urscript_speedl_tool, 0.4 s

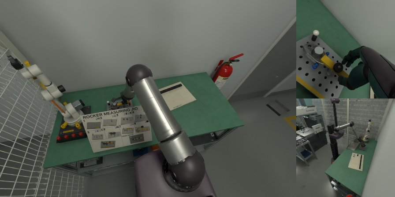R -190 837 610, 0 100 1, -43 -1 90, 32, tips 15 23 124, 24 70 125, 6 70 125, -10 41 66, -21 39 60. Base. Head -11 53. Camera 927, 0 80 60, 100 0 0

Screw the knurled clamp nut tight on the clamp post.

speedl(in_tool([0.045, -0.007, 0.000, 0.03, 0.01, -0.54]), a=5)
rq_move(169)
set_thumb([0.000, 0.000, 0.000])
set_index([0.000, 0.000, 0.000])
set_middle([0.000, 0.000, 0.000])
set_ring([0.000, 0.000, 0.000])
set_little([0.000, 0.000, 0.000])
set_base([0.000, 0.000, 0.000])
set_head([0.00, 0.00])
